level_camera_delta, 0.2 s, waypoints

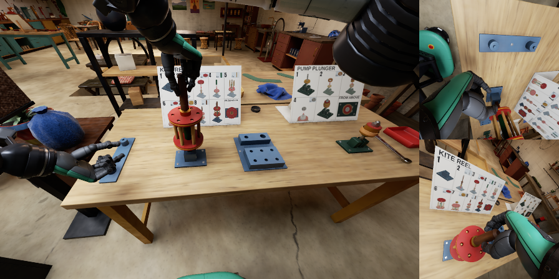R -74 161 383, 1 100 -1, 49 1 87, 23, tips 15 29 124, 24 68 126, 5 66 125, -11 43 56, -22 42 50. L -273 315 286, 66 14 74, 10 -99 10, 18, tips 15 -24 125, 15 -70 126, 6 -43 74, -10 -40 66, -22 -39 59. Base. Head -5 32. Camera 1248, 1 68 73, 100 -2 0

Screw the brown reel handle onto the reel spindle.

R501499500500441501503t500497500i500501500m500501500r500500501l501500501 L500500500500500500499t500499500i500500500m499500500r500501500l500500500 B500500500 E501499
